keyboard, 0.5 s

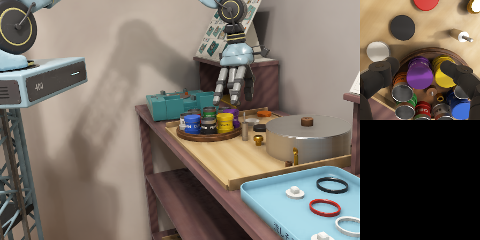R 185 276 1251, 7 100 -7, -55 -2 -83, 60, tips 0 -43 176, 30 124 158, 0 41 178, -30 124 158. Camera 402, -2 26 97, 100 7 0

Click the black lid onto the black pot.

> d49 f62 w5 i2 e1 j4 ring 0 1 -1
